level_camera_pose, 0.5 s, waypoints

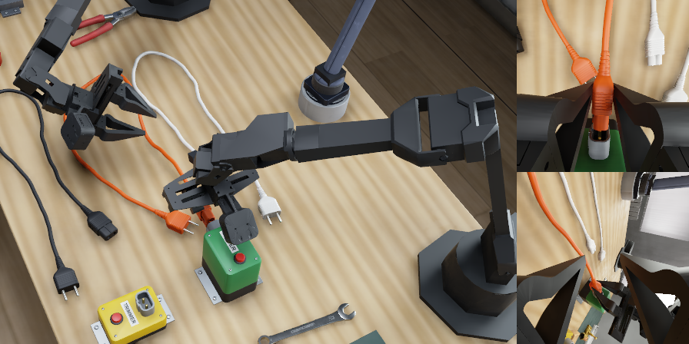R -106 919 803, 88 48 4, 46 -86 24, 40. L 0 969 675, -14 97 22, 87 1 49, 19. Camera 1039, 8 79 61, 100 -10 0
R474730451588548504546414524040 L500742419486597522587501549019

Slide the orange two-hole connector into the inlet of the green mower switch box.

L500742418487597522587500549015
